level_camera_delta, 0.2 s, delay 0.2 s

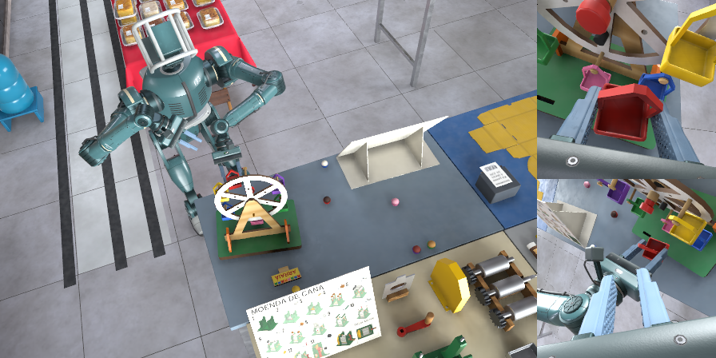R -368 1183 1082, 68 73 0, -50 46 -73, 22. L -265 1395 1078, 18 69 -70, -96 -1 -26, 52. Base. Camera 1631, -7 79 61, 100 9 0

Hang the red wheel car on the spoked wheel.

R500500500 L553414469498514500496 B500500500
